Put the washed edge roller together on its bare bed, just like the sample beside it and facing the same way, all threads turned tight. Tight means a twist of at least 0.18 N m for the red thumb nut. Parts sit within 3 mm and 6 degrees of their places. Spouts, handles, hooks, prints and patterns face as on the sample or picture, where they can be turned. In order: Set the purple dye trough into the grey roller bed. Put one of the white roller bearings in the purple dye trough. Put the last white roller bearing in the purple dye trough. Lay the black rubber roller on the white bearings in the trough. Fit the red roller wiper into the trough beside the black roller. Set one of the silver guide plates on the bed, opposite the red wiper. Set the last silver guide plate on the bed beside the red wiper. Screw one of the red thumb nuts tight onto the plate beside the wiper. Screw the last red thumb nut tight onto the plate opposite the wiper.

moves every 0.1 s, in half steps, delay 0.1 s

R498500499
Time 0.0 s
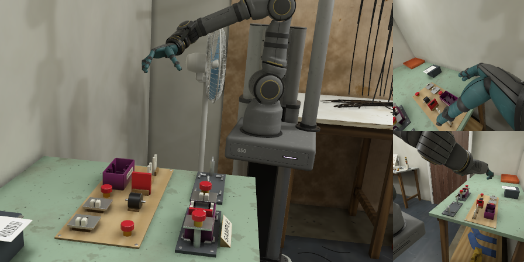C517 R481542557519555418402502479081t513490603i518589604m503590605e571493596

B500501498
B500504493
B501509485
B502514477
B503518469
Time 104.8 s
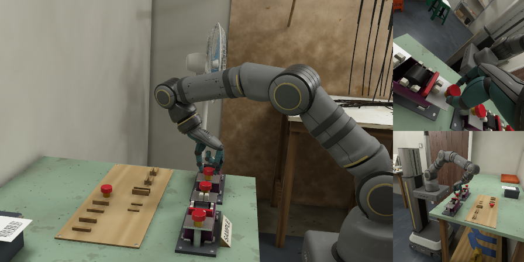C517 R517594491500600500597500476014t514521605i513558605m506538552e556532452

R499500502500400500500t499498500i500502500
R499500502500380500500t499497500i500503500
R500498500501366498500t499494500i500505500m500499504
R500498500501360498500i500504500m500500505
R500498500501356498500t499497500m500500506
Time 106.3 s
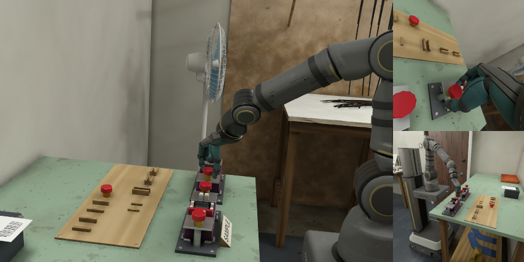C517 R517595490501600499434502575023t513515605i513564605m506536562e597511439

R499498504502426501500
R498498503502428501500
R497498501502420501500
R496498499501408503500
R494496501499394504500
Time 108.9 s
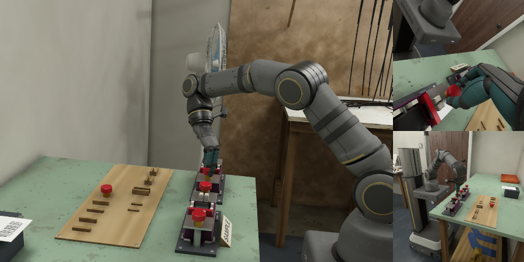C517 R517594491500600500522500403013t512521605i512557606m506536562e561531460

R500500500500582500500t502515495i502488496m500500497e529468483
R500498500500606500500t502516495
R498498499500624500500t503517496i502486496m500500497
R498498499500634500500m500500497
R498498499500640500500
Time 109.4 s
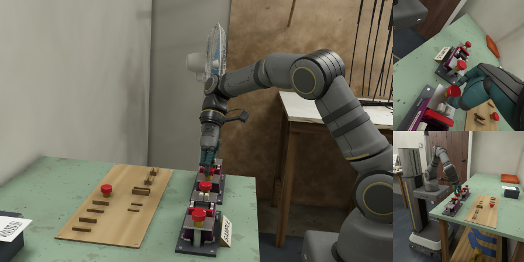C517 R517594491500600500463500407012t512522604i513556605m506536559e566525457

R500498500500642500500t503517495m500500497
R500498500500642500500
R500498500499642502500
R500498500502638501500m500500498
R500498500502622501500
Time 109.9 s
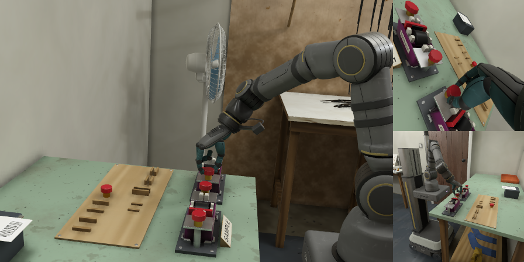C517 R517594491501600499401501489011t512522604i513556605m506537555e587513444

R500498500502602501500
R498498499502588501500t504515496m500501499
R498498499502580501500
R497498498502576501500
R496498499503572502500
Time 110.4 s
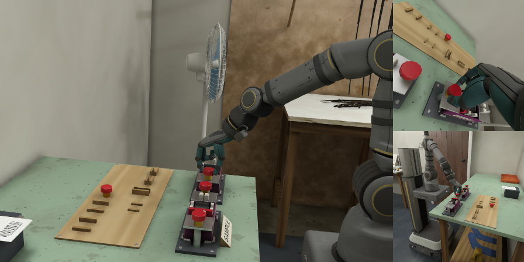C517 R518595491501600499412502547011t512524604i513558605m506537553e596511440

R496498499502572501500
R497498501503580499500
R496498502503596499500
R498498503504612498500
R498496503506626499500
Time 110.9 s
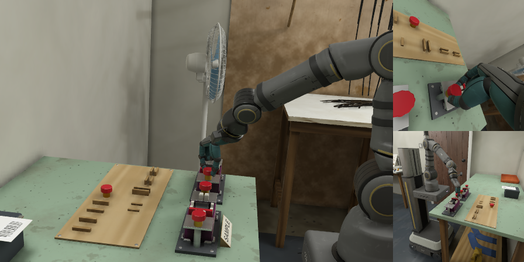C517 R517595491500600498450502586011t512524604i513558605m506537553e596511439

R498496503506634499500
R498496503506640499500t504514496i502483495m500500499
R498498503504642498500
R499498502502642497500
R499498502501642498500
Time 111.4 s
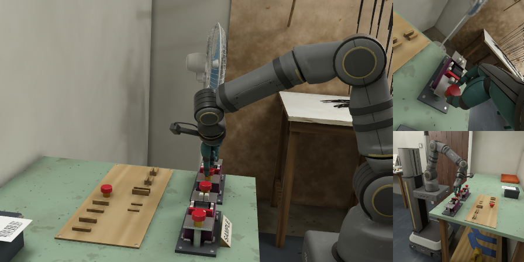C517 R517594491499600499548501588012t513522605i513556605m506537552e575516441

R499498502501642498500
R499498502499642497500
R499498502499642497500
R499498502499636497500
R500498500499618497500
